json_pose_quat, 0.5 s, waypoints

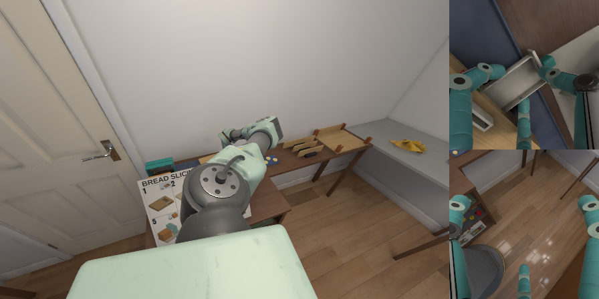R 434 -61 410, 48 56 -67, 54 -80 -28, 142, tips 0 -82 147, 71 41 147, -71 41 147. L 178 628 33, 8 -33 -94, 23 -91 34, 51, tips 0 30 146, 31 -19 146, -30 -18 146. Base. Head 80 40. Camera 40 86 707, 13 75 -65, 98 -17 0
{"right": {"position": [0.434, -0.061, 0.410], "rotation": [0.239, -0.888, -0.213, -0.329], "gripper": 0.142, "thumb": [0.000, -0.082, 0.147], "index": [0.071, 0.041, 0.147], "middle": [-0.071, 0.041, 0.147]}, "left": {"position": [0.178, 0.628, 0.033], "rotation": [0.172, 0.977, 0.122, 0.021], "gripper": 0.051, "thumb": [0.000, 0.030, 0.146], "index": [0.031, -0.019, 0.146], "middle": [-0.030, -0.018, 0.146]}, "base": [0.000, 0.000, 0.000], "head": [1.395, 0.701]}

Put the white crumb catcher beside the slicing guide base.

{"right": {"position": [0.434, -0.061, 0.409], "rotation": [0.239, -0.888, -0.213, -0.330]}, "left": {"position": [0.178, 0.628, 0.034], "rotation": [0.171, 0.977, 0.121, 0.021], "gripper": 0.073, "thumb": [0.000, 0.043, 0.146], "index": [0.040, -0.023, 0.146], "middle": [-0.039, -0.023, 0.146]}}
